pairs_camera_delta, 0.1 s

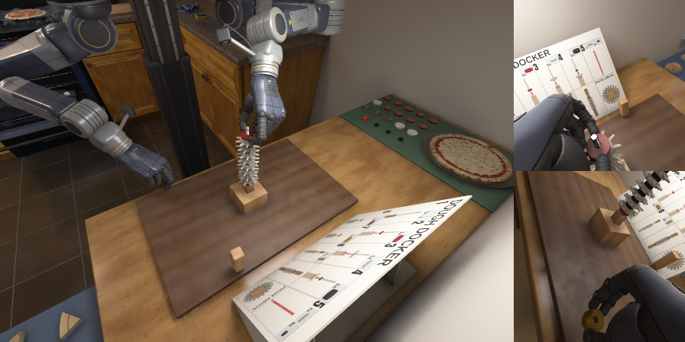R -279 32 667, -2 69 72, 98 17 -13, 22, tips 15 26 124, 24 62 126, 6 63 125, -9 40 59, -21 39 54. L -23 -73 524, -39 75 54, -42 -66 62, 14, tips 17 -26 106, 18 -64 108, 6 -45 66, -10 -42 58, -21 -41 53. Base. Camera 584, 2 -69 -72

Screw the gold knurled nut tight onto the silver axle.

R: position x=+1 y=-6 z=-6 rotation rx=+0.1 ry=+0.0 rz=+0.0 grip=-15 thumb thumb_x=+0 thumb_y=+9 thumb_z=-2 index index_x=-1 index_y=-6 index_z=-2 middle middle_x=+0 middle_y=-5 middle_z=-2 ring ring_x=-1 ring_y=+1 ring_z=-2 little little_x=+0 little_y=+1 little_z=-2 | L: position x=+0 y=+0 z=+1 grip=-3 thumb thumb_x=-1 thumb_y=-1 thumb_z=+0 index index_x=+1 index_y=+4 index_z=-1 middle middle_x=+0 middle_y=+0 middle_z=-1 ring ring_x=+0 ring_y=+0 ring_z=+0 little little_x=+0 little_y=-1 little_z=-1
